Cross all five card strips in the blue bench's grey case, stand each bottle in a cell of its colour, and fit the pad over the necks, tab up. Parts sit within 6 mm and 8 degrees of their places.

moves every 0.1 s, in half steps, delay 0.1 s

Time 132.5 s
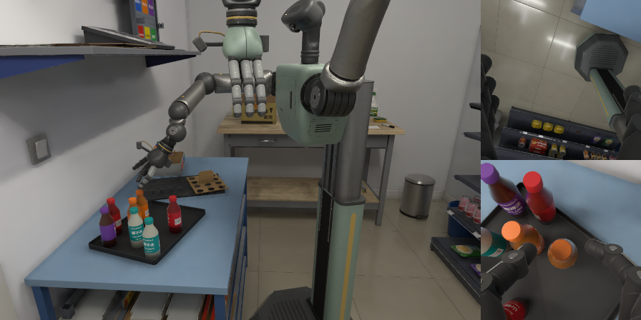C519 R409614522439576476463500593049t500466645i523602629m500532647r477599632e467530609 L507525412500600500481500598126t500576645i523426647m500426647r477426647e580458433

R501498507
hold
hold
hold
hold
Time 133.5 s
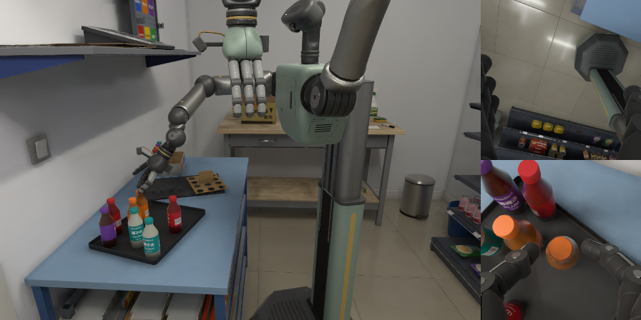C519 R408621522440576475462501592040t500470645i523602629m500527647r477598633e467534608 L507525412500600500481500598126t500576645i523426647m500426647r477426647e580458433

R503516503t500505500m500495500
Rt500505500m500495500
R503500503t500505500m500495500
Rt500505500m500495500
Rt500505500m500495500
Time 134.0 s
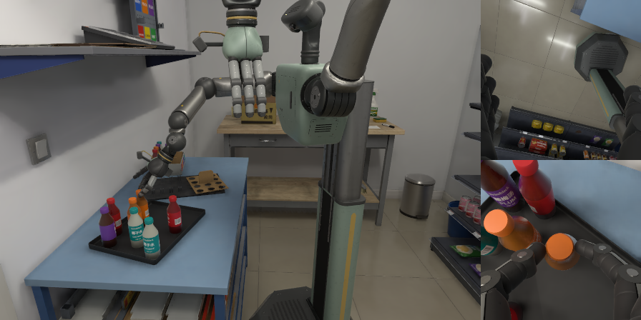C519 R408623522440576475462500592026t500477645i523602629m500520647r477598633e467535608 L507525412500600500481500598126t500576645i523426647m500426647r477426647e580458433

Rt500505500m500495500
Rt500502499m500495498
Rt500508497i500498502m500486494r500502498
Rt500514494i500494505m500477489r500499501
Rt500517493m500475489r500496503
Ri500493505r500495504
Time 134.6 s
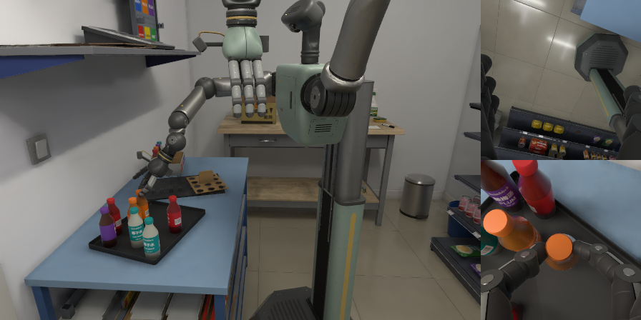C519 R408623522440576475462501592021t500479644i523598633m500517646r477596635e467535608 L507525412500600500481500598126t500576645i523426647m500426647r477426647e580458433

Ri500494505r500494504
Ri500493505r500494504
R501494502i500493504
R501488502i500494504r500495503
R501468502i500494504r500495503
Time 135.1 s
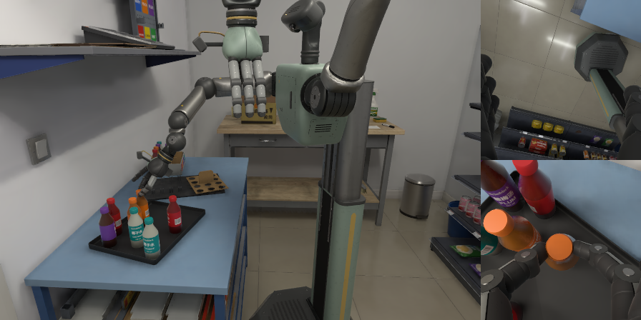C519 R408623522441576475462500592020t500479644i523588640m500517646r477589640e467535608 L507525412500600500481500598126t500576645i523426647m500426647r477426647e580458433

R503444503i500493504
R503412503i500495503r500496502
R503388503
R505390509i500498501r500497501
R502406519r500497501
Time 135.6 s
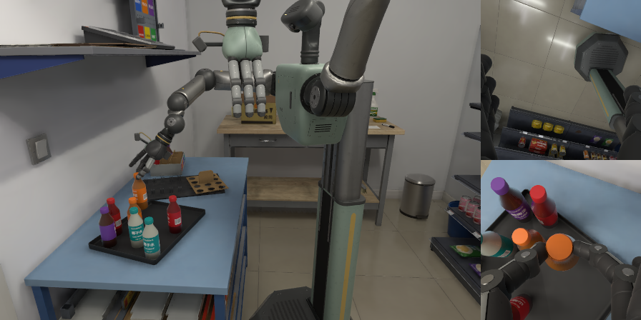C519 R408600523440576475462501592020t500479644i523583643m500517646r477583643e468523611 L507525412500600500481500598126t500576645i523426647m500426647r477426647e580458433

R498436542500506500500
R498462568500514500500r500496502
R497480598500520500500
R496486619501522502500
R495490627501522502500e528492573
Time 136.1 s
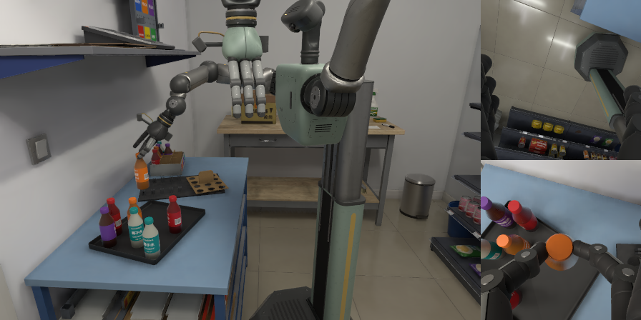C519 R407590543437576483474500597020t500479644i523581644m500517646r477578645e472518625 L507525412500600500481500598126t500576645i523426647m500426647r477426647e580458433

R496488629500524500500e532490572
R495488625500524500500
R495490625500522500500
R495490625502522499500
R495488625500524500500
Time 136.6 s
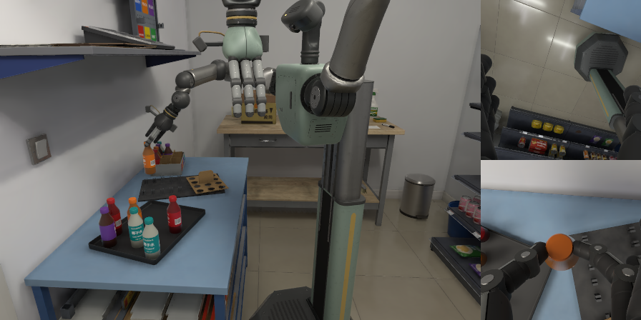C519 R405588579435576497496500600020t500479644i523581644m500517646r477578645e483517646 L507525412500600500481500598126t500576645i523426647m500426647r477426647e580458434

R497488623500524500500
R497488626501524502500
R497488626501522502500e542502546
R495488625500522500500
R495488625500524500500
